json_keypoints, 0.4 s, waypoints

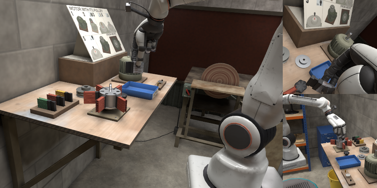R 426 -338 990, 9 4 -100, 34 -94 -1, 6, tips 21 52 176, 34 78 179, 9 79 177, -15 60 79, -31 59 72. Base. Camera 298 549 1185, 10 -93 -35, -99 -14 8
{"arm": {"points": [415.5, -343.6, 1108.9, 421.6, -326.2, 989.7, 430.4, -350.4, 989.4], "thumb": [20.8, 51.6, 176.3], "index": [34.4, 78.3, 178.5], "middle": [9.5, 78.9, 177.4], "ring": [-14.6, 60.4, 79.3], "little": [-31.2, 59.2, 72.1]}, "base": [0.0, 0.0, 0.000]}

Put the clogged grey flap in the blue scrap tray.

{"arm": {"points": [406.2, -440.3, 1062.1, 413.8, -427.2, 942.6, 420.5, -446.0, 942.7], "thumb": [24.5, 83.3, 163.7], "index": [29.7, 61.5, 171.8], "middle": [8.2, 64.6, 170.2], "ring": [-14.9, 60.9, 78.8], "little": [-30.5, 59.1, 72.1]}, "base": [-0.2, -0.1, -0.001]}
